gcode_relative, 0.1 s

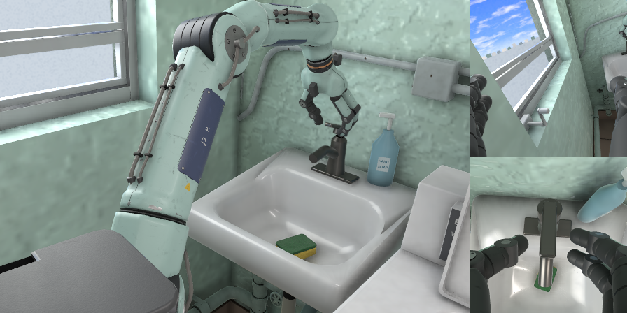R 317 -929 1059, 7 -46 -88, -99 -15 0, 52, tips 0 -38 177, 15 36 178, -15 37 178. L 468 70 1256, 49 -87 -7, -85 -45 -28, 152, tips 0 92 177, 15 -91 178, -15 -91 178. Camera -397 -2 1440, 70 -60 -39, -64 -77 4

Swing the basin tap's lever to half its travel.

T1 G91 G1 X-1.7 Y10.9 Z7.7 A-0.8 B0.0 C0.0 S66.1
